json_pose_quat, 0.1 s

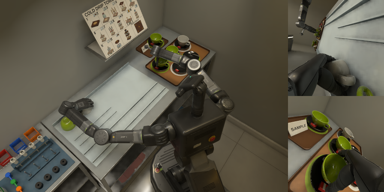R 718 -129 63, -1 -1 -100, 47 -88 1, 96, tips 14 -10 123, 22 111 121, 4 105 125, -13 102 122, -27 101 104. L 558 567 22, 44 3 -90, -6 100 0, 96, tips 15 12 123, 21 -103 125, 4 -99 125, -13 -99 122, -28 -98 106. Base. Camera -336 514 1284, 53 -24 -81, -42 -91 0
{"right": {"position": [0.718, -0.129, 0.063], "rotation": [0.006, 0.970, 0.243, -0.005], "gripper": 0.096, "thumb": [0.014, -0.010, 0.123], "index": [0.022, 0.111, 0.121], "middle": [0.004, 0.105, 0.125], "ring": [-0.013, 0.102, 0.122], "little": [-0.027, 0.101, 0.104]}, "left": {"position": [0.558, 0.567, 0.022], "rotation": [0.228, -0.028, 0.973, 0.006], "gripper": 0.096, "thumb": [0.015, 0.012, 0.123], "index": [0.021, -0.103, 0.125], "middle": [0.004, -0.099, 0.125], "ring": [-0.013, -0.099, 0.122], "little": [-0.028, -0.098, 0.106]}, "base": [0.000, 0.000, 0.000]}

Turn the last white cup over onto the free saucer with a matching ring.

{"right": {"position": [0.718, -0.129, 0.061], "rotation": [0.005, 0.970, 0.242, -0.007], "thumb": [0.014, -0.011, 0.123], "index": [0.021, 0.111, 0.120], "middle": [0.004, 0.107, 0.125], "ring": [-0.013, 0.105, 0.122], "little": [-0.027, 0.103, 0.103]}, "left": {"position": [0.558, 0.567, 0.023], "rotation": [0.228, -0.028, 0.973, 0.007], "index": [0.021, -0.104, 0.125], "middle": [0.004, -0.094, 0.125], "ring": [-0.013, -0.094, 0.122], "little": [-0.028, -0.096, 0.107]}}
